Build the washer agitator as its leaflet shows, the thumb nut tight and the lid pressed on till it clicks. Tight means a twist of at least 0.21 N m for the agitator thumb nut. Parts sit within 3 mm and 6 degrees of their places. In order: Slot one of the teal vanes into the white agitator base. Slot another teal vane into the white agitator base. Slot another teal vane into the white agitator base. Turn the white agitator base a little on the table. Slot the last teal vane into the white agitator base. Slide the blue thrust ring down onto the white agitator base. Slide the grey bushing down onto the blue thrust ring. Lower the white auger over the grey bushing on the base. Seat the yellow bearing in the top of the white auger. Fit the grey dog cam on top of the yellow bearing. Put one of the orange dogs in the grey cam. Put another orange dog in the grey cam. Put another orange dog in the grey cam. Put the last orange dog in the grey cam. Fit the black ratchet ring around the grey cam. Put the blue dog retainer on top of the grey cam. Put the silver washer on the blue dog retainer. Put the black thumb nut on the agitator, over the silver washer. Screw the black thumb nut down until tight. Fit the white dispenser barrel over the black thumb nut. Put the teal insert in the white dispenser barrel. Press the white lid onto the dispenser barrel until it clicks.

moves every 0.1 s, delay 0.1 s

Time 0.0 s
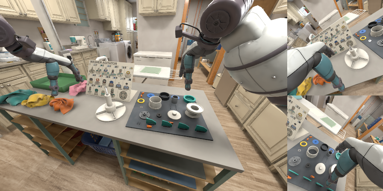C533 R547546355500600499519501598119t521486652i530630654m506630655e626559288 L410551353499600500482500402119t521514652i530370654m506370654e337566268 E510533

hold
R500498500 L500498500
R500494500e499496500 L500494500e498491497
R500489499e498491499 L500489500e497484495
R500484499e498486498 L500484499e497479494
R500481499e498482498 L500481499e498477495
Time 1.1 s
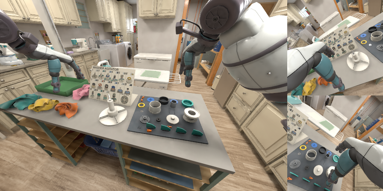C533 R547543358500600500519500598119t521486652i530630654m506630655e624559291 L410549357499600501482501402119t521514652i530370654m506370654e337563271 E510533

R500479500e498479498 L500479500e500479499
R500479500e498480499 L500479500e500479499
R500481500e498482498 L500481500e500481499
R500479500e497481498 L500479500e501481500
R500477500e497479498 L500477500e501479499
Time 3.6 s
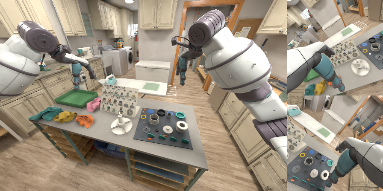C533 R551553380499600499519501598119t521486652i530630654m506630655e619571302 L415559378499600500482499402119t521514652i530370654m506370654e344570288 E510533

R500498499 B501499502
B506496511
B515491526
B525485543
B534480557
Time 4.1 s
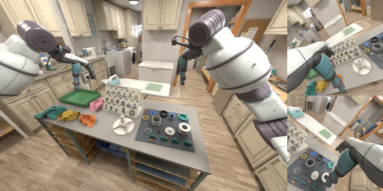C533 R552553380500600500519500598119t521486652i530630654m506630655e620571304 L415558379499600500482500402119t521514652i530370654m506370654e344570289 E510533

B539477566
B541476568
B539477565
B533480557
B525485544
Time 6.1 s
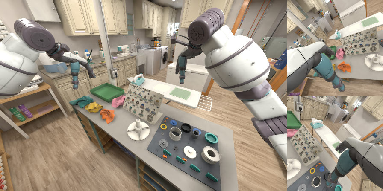C536 R546552382499600499515501599119t521486652i530630654m506630655e617570307 L409557375499600500485500401119t521514652i530370654m506370654e341569283 E508535

E436575
E444565
hold
hold
hold
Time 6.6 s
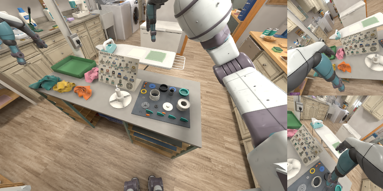C552 R506546392500600499490501599119t521486652i530630654m506630655e593564337 L375551351499600500510500401119t521514652i530370654m506370654e333563245 E494552

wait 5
Ri501500500
Ri502500500m502500500
Ri503500500m503500500
hold
hold
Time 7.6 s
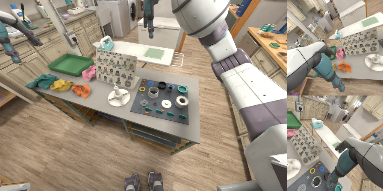C553 R505546392500600499489501599119t521486652i533629654m509630655e593564338 L375551351499600500511500401119t521514652i530370654m506370654e333563244 E494552

hold
Ri501500500
hold
Rt500502501i500498501m500497500 L500501500
Rt500504501i500496501m500498500 L501504501501502500500
Rt500501500m500499500 L502510503502504500500
Rt500503501i500497500m500497500 L504518506504507500500
Rt500505501i500496500m500495500 L507528509506511500500e495500475
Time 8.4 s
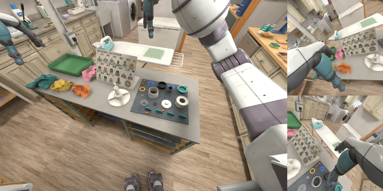C553 R505546392500600499489501599117t521489652i534625655m509628654e593564338 L376555352499600503505503400119t521514652i530370654m506370654e332564241 E494552

Rt500506501 L509539513509516499500e492492463
Ri500495500m500495500 L510546515511519498500e492488460
Rt500503500i500496500m500495500 L511551516512521497500e495494466
Rt500503500i500496500m501495500 L512554518513522496500e499505476
Rt500503500i500496500m501495500 L512557520513523495500
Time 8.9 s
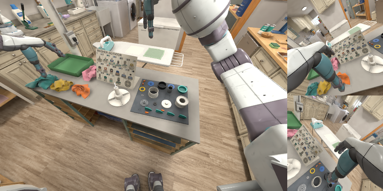C553 R505546392500600499489501599102t522496654i533618655m509620654e593564338 L382579361505598520471520406119t521514652i530370654m506370654e330563226 E494552

Rt500503500i500496500m500495500 L511558521513523494500
Rt500503500i500496500m500495500 L511558521512523493500
Rt500505500i500496500m500495500 L511558521511523492500
Rt500503500i500496500m500495500 L512558522510523492500
Rt500504500i500496500m500495500 L512556522509522492500
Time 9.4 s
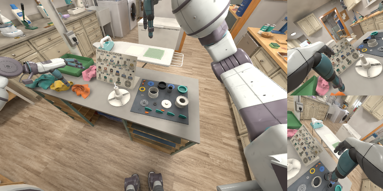C553 R505546392500600499489501599089t522502654i533612655m509612654e593564338 L389609373528590532440543432119t521514652i530370654m506370654e340591231 E494552

Ri500496500m500495500 L511553522508521492500
Rt500505500i500496500m500495500 L510546519507519492500
Rt500507500i500496500m500495500 L509537515505515494500
Rt500509500i500496500m500495500 L506526511503511496500
Rt500508500i500496500m500495500 L504515506501507498500
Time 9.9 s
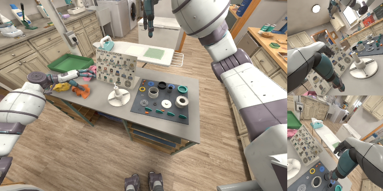C553 R505546392500600499489501599074t522510654i533605655m509604654e593564337 L394631381550581530430558459119t521514652i530370654m506370654e357613248 E494552

Rt500508500i500495500m500495500 L502508503
Rt499502500i500495500m500495500 L500502501500501500500
Rt499502500i500495500m500496500
Rt500502500
L500501500
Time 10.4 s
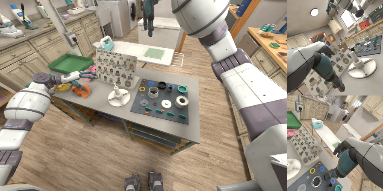C553 R505546392500600499489501599060t521517654i533598655m509598655e593564338 L395633382552581528429559461119t521514652i530370654m506370654e359613251 E494552

Rt500504499i500498499m500497499
Rt500500499i501499500m500499500
Rt500500499m500501500
Rt500502500i500498500m500498500
Rt500504500i500498500m500498500
Rt500500501i500499500m500499500
Rt500500501
Rt500507499i500496499m500497499
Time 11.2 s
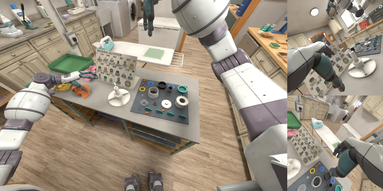C553 R505546392500600499489501599055t521520654i534596655m509595654e593564338 L395633382552581528429559461119t521514652i530370654m506370654e359613251 E494552

Rt500501500i500499500m500499500
hold
Rt500498501
Rt500499500
R501501499
R502504498e507498498
R504509495500501500500t500502500e516496495
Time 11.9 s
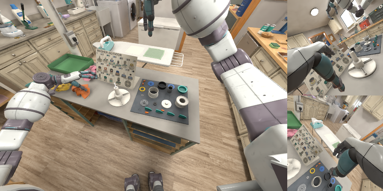C553 R505547392500600499489501599052t521522653i534595655m509594654e594564337 L395633382552581528429559461119t521514652i530370654m506370654e359613251 E494552

R508517489500502500500t500505499i500498500m500499500e528493490
R514526482501503500500t500503500m500498500e541490484
R519537476501504500500t500503500m500499500e554484477
R523545471501505501500t500508499i499496499m500496499e556486471
R525550468500505501500t500501500i500498500m500498500e547502469
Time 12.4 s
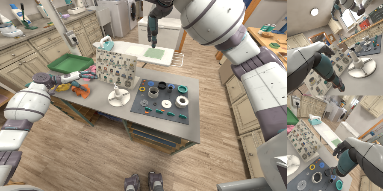C553 R513563382500600501496499600045t521527653i534592654m509592654e616558328 L395633382552581528429559461119t521514652i530370654m506370654e359613251 E494552

R525553467500505501500t500501500i500496500m500496500e538518469
R524556468500506500500t500499500i500500501m500500501e533525470
R524555468500506500500t501508499i500497500m500497500e531524469
R524553468500506500500t500501500i500499500m500499500e530521467
R525554468500506500500t500502501i500495500m500495500e529519465
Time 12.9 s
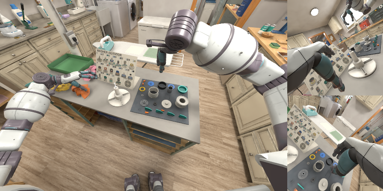C553 R526591365500600502506498600036t522532652i534588655m509588654e634569310 L395633382552581528429559461119t521514652i530370654m506370654e359613250 E494552

R524554468500505500500t499500501i500495500e527517464
R524554468501505499500t500506499i500497499m500497499e526515464
R525553467501506499500t499500500i500499500m500500501e525512463
R526552466500506500500t500502500i500497500m500497500e524510462
R526551465500506500500t500502501m500496501e523507461 L500500500
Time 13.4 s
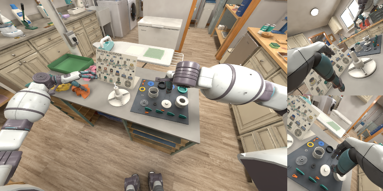C553 R539619348500600504517496599031t521533653i534584654m509585655e648576291 L395633382552581528429559461119t521514652i530370654m506370654e359613251 E494552

R525551467501506500500t500504500i500496500m500495500e520506464
R522549471501505500500i500499500m500499500e516505468
R518548476500503499500t501509498i500495499m500496498e511507475
R511539485500502499500t500501500i500498500m500498500
R505530493t500502500i500499500m500498500
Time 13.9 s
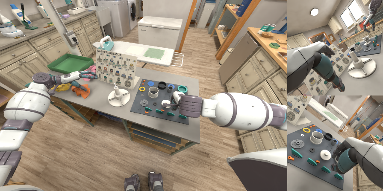C553 R550644334501600505524495597017t522541652i534578654m509579654e655579276 L395632382552581529429559461119t521514652i530370654m506370654e359613251 E494552

R502520498500501500500t500506498i499498499m500497499
R501510500t500498500i500501500m500501500
R500504499i500500501m500500501
Rm500501501
hold
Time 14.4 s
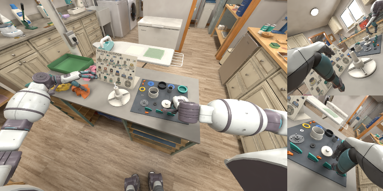C553 R550650333501600505525495597020t522538653i533579655m509578655e655581274 L395633382552581528429559461119t521514652i530370654m506370654e359613251 E494552

hold
hold
R500506502
R501513503
R502522504
R502528505
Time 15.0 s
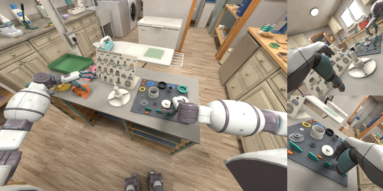C553 R551655334502600505525495597020t522538653i533578655m509578654e654583274 L395633382552581528429559461119t521514652i530370654m506370654e359613251 E494552

R501529503e496508499
R500525501e497506500
R500518500
R500513499
R500506500
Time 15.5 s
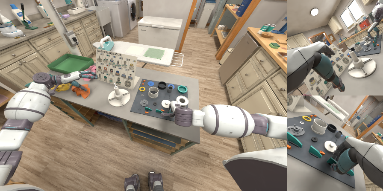C553 R551667335502600505525495597020t522538653i533578655m509578654e653587274 L395633382552581528429559461119t521514652i530370654m506370654e359613251 E494552

hold
hold
Rt500501500i500497499m500498500
Rt500504500i500494499m500495500
Ri500495500
Rt500504500i500496500m500495500
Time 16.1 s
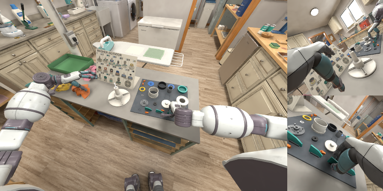C553 R551667335501600505525495597013t522541653i533573654m509574654e652587274 L395633382552581528429559461119t521514652i530370654m506370654e359613251 E494552

Rt500503500i500496500m500495500
Rt500503500i500495500m500495500
Rt499503500i500496500m500495500
Rt499503500i500495500m500495500
Rt500504500i500495500m500496500
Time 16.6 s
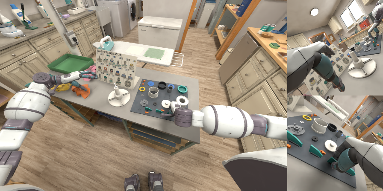C553 R551667335501600505525495597003t521544653i534568655m509567655e652587274 L395633382552581528429559461119t521514652i530370654m506370654e359613251 E494552

Rt501507498i499497499m500497498
Rt502516495i498494497m499494496
Rt503523491i498491495m499491494
Rt502521492
Rt502521492i498488496m499489495
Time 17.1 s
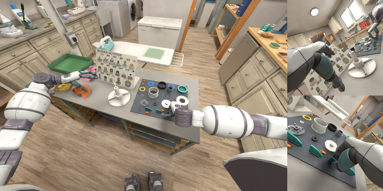C553 R551667335501600505525495597000t522547652i534567654m509567654e652587274 L395633382552581528429559461119t521514652i530370654m506370654e359613251 E494552

hold
hold
hold
R500497500
R499493501
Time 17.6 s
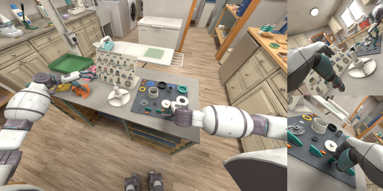C553 R551667335501600505525495597000t522547653i534566655m509566654e653587274 L395633382552581528429559461119t521514652i530370654m506370654e359613251 E494552

R495487505499499500500
R489483511499497500500
R479481522498494500500
R469482532497492501500
R460484538496490501500e474508537
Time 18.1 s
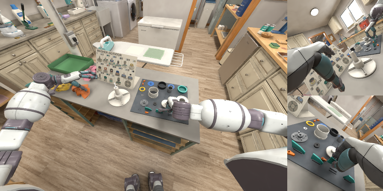C553 R542659343501600503517497598000t522547653i534566655m509566654e648588282 L395633382552581528429559461119t521514652i530370654m506370654e359613251 E494552

R455487540496489501500e469509541
R450489538496489500500e464510542
R447492535497489500500e460511541
R444495530497488501500e457510539
R442500525496488501500e455511536
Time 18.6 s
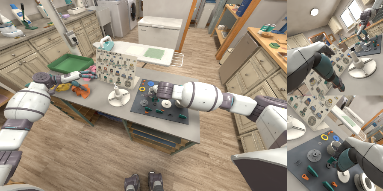C553 R516654362501600495497505600000t522547653i534566655m509566654e628594303 L395633382552581528429559461119t521514652i530370654m506370654e359613251 E494552

R440500523497488500500e452510535
R439501522497489500500e449508533
R439503522496488500500e448506531
R440501524496488500500e448502529
R442501527497487500500e447498528
